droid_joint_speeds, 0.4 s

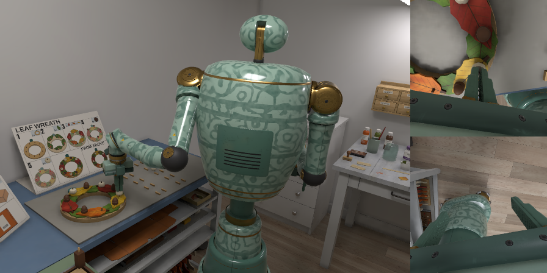R joints 5 3 -12 95 44 -118 52, 362 -196 789, 0 0 -100, 0 -100 0, 110. L joints -44 -8 74 118 81 -114 15, -84 494 875, 0 -1 -100, 68 -73 0, 4. Torso joints 427. Base. Camera -1131 -106 1530, 92 22 -33, 25 -97 6

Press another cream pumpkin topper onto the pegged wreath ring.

[0.00, 0.00, 0.00, 0.00, 0.00, 0.00, 0.00, 0.00, 0.01, -0.01, -0.01, -0.02, -0.03, 0.03, -0.03, 0.99, 0.000, 0.000, 0.000, 0.000]
